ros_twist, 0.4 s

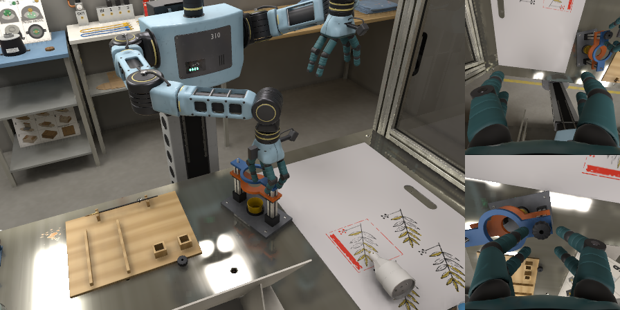R 567 -54 176, -1 1 -100, 100 3 0, 40, tips 18 -28 131, 19 28 131, -19 28 131, -19 -28 131. L 481 216 406, 0 0 -100, 0 -100 0, 112, tips 19 66 131, 19 -66 131, -19 -66 131, -19 66 131. Base. Camera 1202 -488 794, -73 38 -57, 49 87 -4

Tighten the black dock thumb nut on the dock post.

right_twist: {linear: {x: 0.010, y: 0.004, z: -0.004}, angular: {x: -0.02, y: -0.01, z: 0.55}}
right_gripper: {position: 0.040}
right_thumb: {thumb_x: 0.000, thumb_y: 0.000, thumb_z: 0.000}
right_index: {index_x: 0.000, index_y: 0.000, index_z: 0.000}
right_middle: {middle_x: 0.000, middle_y: 0.000, middle_z: 0.000}
right_ring: {ring_x: 0.000, ring_y: 0.000, ring_z: 0.000}
left_twist: {linear: {x: 0.000, y: 0.000, z: 0.000}, angular: {x: 0.00, y: 0.00, z: 0.00}}
left_gripper: {position: 0.112}
left_thumb: {thumb_x: 0.000, thumb_y: 0.000, thumb_z: 0.000}
left_index: {index_x: 0.000, index_y: 0.000, index_z: 0.000}
left_middle: {middle_x: 0.000, middle_y: 0.000, middle_z: 0.000}
left_ring: {ring_x: 0.000, ring_y: 0.000, ring_z: 0.000}
cmd_vel: {linear: {x: 0.000, y: 0.000}, angular: {z: 0.000}}
